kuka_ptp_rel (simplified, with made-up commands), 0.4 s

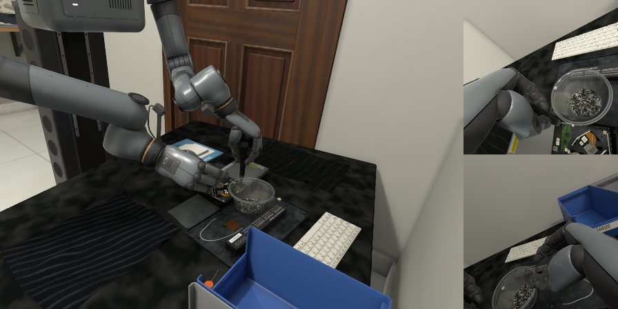R joints 36 48 -73 101 152 32 -17, 544 -20 635, 30 81 -50, 94 -35 1, 8, tips 17 29 123, 25 64 125, 6 44 75, -13 40 67. L joints 9 12 -40 93 -21 -85 78, 523 121 615, -2 1 -100, -82 -58 1, 8, tips 16 -34 123, 24 -58 124, 6 -59 124, -14 -43 56. Torso joints 526. Base. Camera 883 -468 960, -50 74 -44, 81 59 7

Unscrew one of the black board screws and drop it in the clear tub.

R: PTP_REL {A1 -0.09, A2 0.02, A3 0.01, A4 0.19, A5 -0.12, A6 0.17, A7 -0.06}
L: PTP_REL {A1 6.48, A2 -2.53, A3 -1.80, A4 -6.34, A5 2.44, A6 -13.56, A7 19.12}
L: GRIP(0.0)
